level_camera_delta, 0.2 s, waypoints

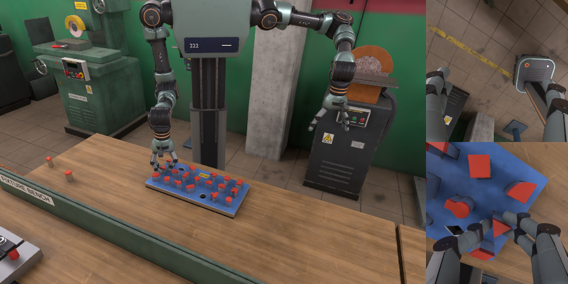R -196 683 887, -3 100 -2, -99 -3 -10, 14, tips 0 -16 146, 12 17 147, -12 14 146. L 478 540 981, 0 100 0, -100 0 -8, 126, tips 0 75 145, 12 -74 147, -12 -74 147. Base. Camera 730, 0 53 85, 100 0 0

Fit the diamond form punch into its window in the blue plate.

R500460500502501497499t500500500i500499500m500500500 L500500500500500500500 B500500500
